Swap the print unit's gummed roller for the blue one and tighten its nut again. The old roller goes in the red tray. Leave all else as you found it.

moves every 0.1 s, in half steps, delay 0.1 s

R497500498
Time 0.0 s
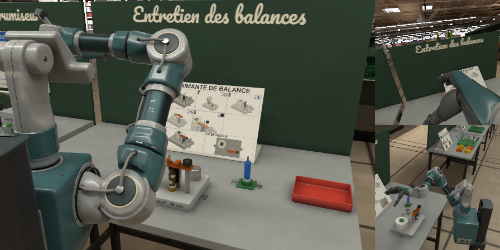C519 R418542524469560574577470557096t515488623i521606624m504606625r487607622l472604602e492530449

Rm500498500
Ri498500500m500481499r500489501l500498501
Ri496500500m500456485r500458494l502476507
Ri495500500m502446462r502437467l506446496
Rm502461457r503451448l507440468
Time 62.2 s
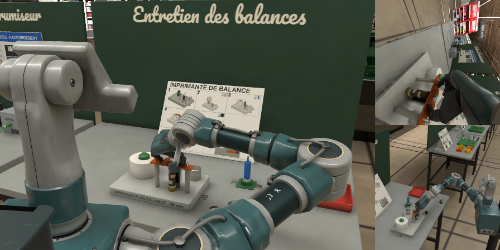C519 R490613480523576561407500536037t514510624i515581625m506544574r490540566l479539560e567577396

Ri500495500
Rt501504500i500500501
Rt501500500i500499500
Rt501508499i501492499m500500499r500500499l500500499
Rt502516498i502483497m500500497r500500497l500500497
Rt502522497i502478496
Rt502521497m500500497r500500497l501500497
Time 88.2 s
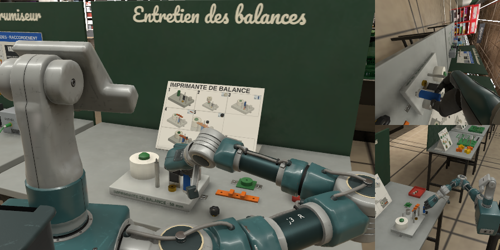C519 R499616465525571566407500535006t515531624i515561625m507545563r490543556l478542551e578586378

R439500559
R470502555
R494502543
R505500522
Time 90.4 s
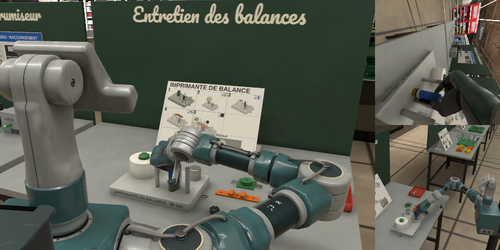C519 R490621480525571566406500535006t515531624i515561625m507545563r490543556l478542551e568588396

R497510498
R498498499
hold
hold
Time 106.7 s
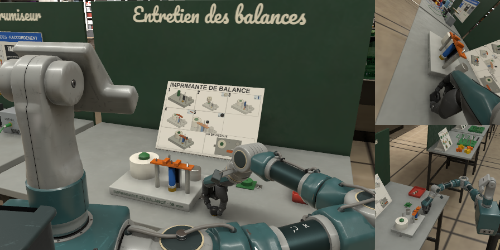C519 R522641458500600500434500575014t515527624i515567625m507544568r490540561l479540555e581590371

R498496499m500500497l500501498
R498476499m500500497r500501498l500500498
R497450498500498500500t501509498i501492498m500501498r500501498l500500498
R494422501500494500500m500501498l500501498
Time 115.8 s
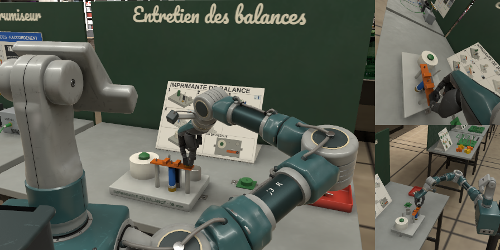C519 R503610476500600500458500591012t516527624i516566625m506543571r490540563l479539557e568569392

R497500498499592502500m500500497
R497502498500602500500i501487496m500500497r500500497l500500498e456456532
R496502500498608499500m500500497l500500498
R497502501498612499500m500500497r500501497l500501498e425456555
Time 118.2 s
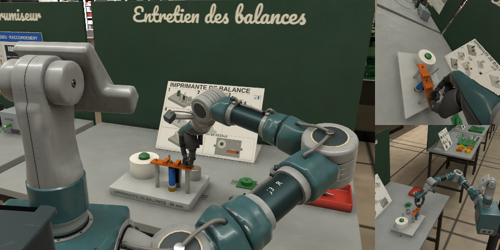C519 R503610476500600500469500595012t515528624i516567625m507544570r490540562l479540555e567568392

R496500500499602502500m500500497r500500497l500500498e455456533
R497502501499608502500
R497502501498612499500t503514497m500500497r500501498l500500498e425458555
R498502499498614499500
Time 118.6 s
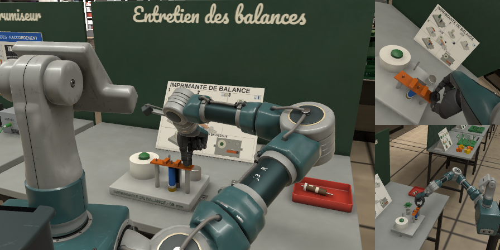C519 R503610476499600501542500591012t513527624i515566625m507544567r490540559l479540553e559559398

R498502499498616499500i502488497m500500497r499501498l500501499e409476561
R498502499498598499500
R497502498498554499500
R497502498498518499500t505515496m500501499r500502499l500501499
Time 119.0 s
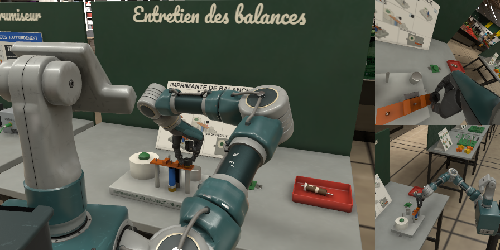C519 R503610476500600501592499539012t512527624i516566625m507544564r490541557l478541552e542554409

hold
hold
R498500499t502509498i500493498
R498498499499492502500t500501500i500499500r500499500
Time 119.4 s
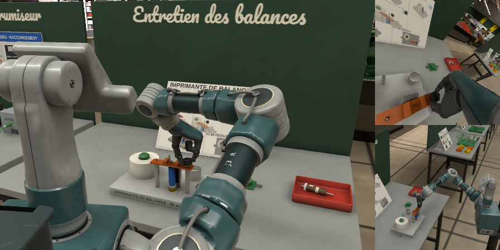C519 R503609476501600501593499536013t513527624i516566625m507545563r490543556l478542551e540554411

R498498499499454502500t499499500i500501500
R498498499500412500500t500498500i501501500e568508456
R499498497501390498500t500498500i501501500
R499496494501386498500t499498500i500502500e585530440
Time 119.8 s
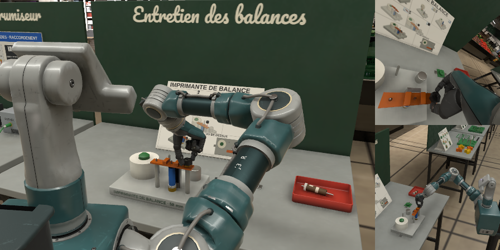C519 R503610477500600500570500571017t513524625i516568625m507545563r490542556l478542551e547555406

R498498496502388501500t500496500i499504500m500499504r500499502l500499501
R497498498502390501500t502504500i499498500m500499511r500499510l501497509
R498498499502396501500t502507500i499495500e551544461
R498496499502400501500
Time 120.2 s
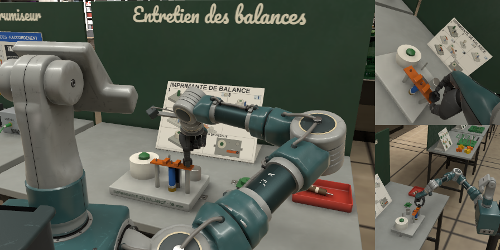C519 R503610476500600499497501600016t514525625i515569626m507543570r490540562l479539556e563563395

R498496499503424502500t500501500i500498500r500500502
R497500501503462502500t500506498i501492498r500500499l500500499
R497502498t500512497i502487497m500500497r500500497l500500497
Rt501515496i503485496l501500497
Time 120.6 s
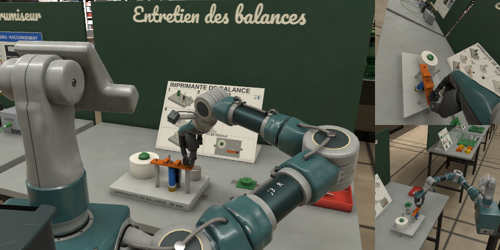C519 R503610476500600500455499589013t515527625i515567626m507544573r490541565l479539559e568569392

R495500497500520500500m500500497r500500497l501501497
R495500497497556501500t502515496i503485496m500500497r500500497
R495500497497582501500i502485496m500500497l500500498e475460513
R495502497498598499500m500500497r500500497l500500498
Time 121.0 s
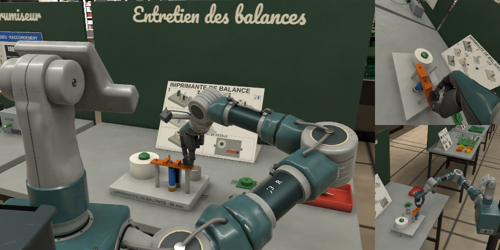C519 R503610476499600500479500598012t512528624i516566626m507544569r490541561l479540555e567567392

R494502498500606500500
R496502500500612500500t505515496m500500497r500501497l500501498e432456552
R496502500498614499500
R496502500498616499500t506515496i501486496m500500497l500501498e409470561
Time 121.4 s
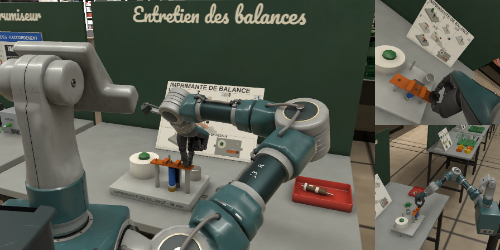C519 R503610476499600500553500585012t512528624i516566626m507544566r490541558l479540553e557558400

R496502500498612499500t505512497i501488497r500501499
R496500500499574497500t502505499i501496499m500500501r499500500l500500501
R497498501499526497500t500499500i501500500r500500501
R498498499501466498500i501501500
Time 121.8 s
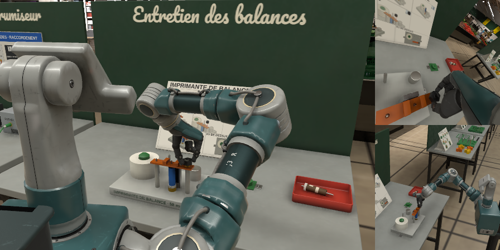C519 R503610476500600500592500538013t511527624i515567626m507544564r490541557l478541552e541554410

R498498499502416501500t501498500i500501500e564506458
R499498497502392501500t501498500i500502500
R499496497503388499500t500495500i500504500m500500501r500499501
R499498497501388498500t502495500i500504500m500500505r500500502l501498503e577542445
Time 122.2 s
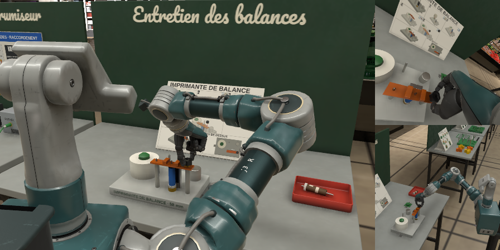C519 R503610476500600500555500583017t512524624i516570626m507544565r490541558l478541553e551555403

R498498499501390498500t503503500i499497500m499500509r500499508l501498507
R498498499502398501500t503506500i499494500
R498498499502404501500i500494500e535540475
R498498499503422502500t501505500i501493499m500500501
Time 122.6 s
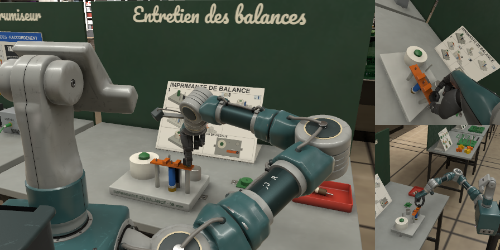C519 R503610476500600499481501598015t515526624i515568626m506544574r491540566l479539559e565565394

R498500499503458502500t500502500i501495499
R498502499t500508498i501490497m500500498r500500498l500501498
Rt500513496i502486496m500500497r500500497l500500497
R498502499497514501500t500514496i502485496m500500497l501500497
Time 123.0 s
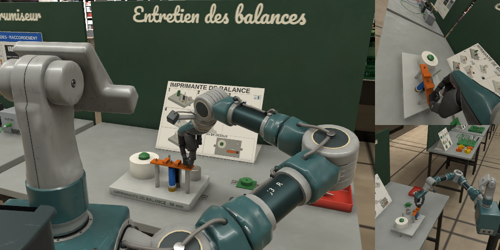C519 R503610476500600501455499589013t516526624i515566625m506544573r491540565l479539559e568569392

R499500497497546501500t500515496i502485496m500500497r500500497l501500497
R498500496498576499500m500500497r499500497
R497502498500596500500m500500497l500500498e466454521
R497502498500604500500m500500497r500500497l500500498
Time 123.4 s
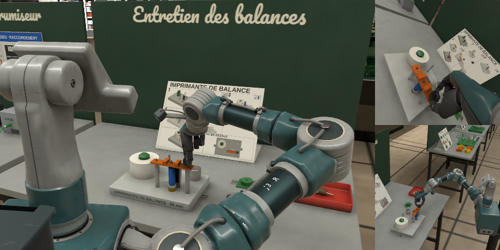C519 R503610476500600500492500600012t514527624i515566626m506544569r490540561l479539555e566565393

R497502498498610499500
R498502499498612499500m500500497r500501497l500501498e421462559
R498502499498614499500
R498502499498614499500t503513497i502487496m500500498e411482559
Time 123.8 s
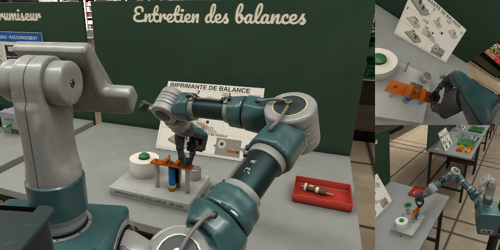C519 R503610476500600501566500575012t514527624i515565625m506544566r490540558l479540553e553556402

R497502498498582499500t501506499i501494499m500501500
R497500498t500501500i500501500m500500502r500499501l500499501
R499498497499476502500t501499500i500501500
R499498497499424502500t501499500i500502500
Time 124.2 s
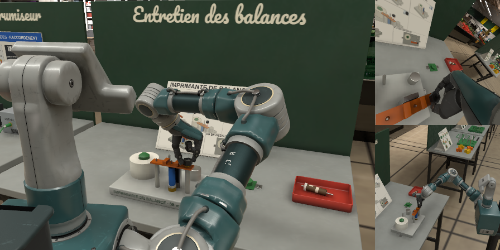C519 R503610476500600501592499539014t512526624i515567626m506544566r490540558l479540553e540553410

R498498496500394500500t501498500i500502500e581516447
R498498496501386498500t500497500i500503500
R497498498501386498500t500496500i500505500m500500502r500500502l501500502e578536443
R497498498502388501500t501501500i500501500m500500508r500500506l501500505
